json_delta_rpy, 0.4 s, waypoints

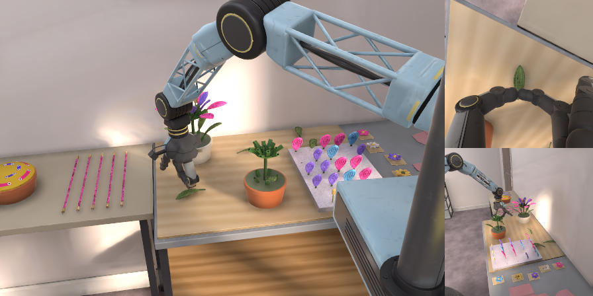R 717 507 63, 0 -5 -100, 91 40 -2, 0, tips 0 -13 158, 30 118 163, 0 8 160, -30 117 164. Camera -433 467 864, 86 -6 -51, -9 -100 -3

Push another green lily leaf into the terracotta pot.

{"arm": {"position": {"x": -2.0, "y": 7.7, "z": -3.0}, "rotation": {"roll": -19.5, "pitch": -10.0, "yaw": 3.0}, "grip": 0.23, "thumb": {"thumb_x": 0.0, "thumb_y": -16.7, "thumb_z": 0.0}, "index": {"index_x": 0.0, "index_y": 6.4, "index_z": -6.1}, "middle": {"middle_x": 0.0, "middle_y": 20.9, "middle_z": -0.2}, "ring": {"ring_x": 0.0, "ring_y": 7.0, "ring_z": -5.6}}}
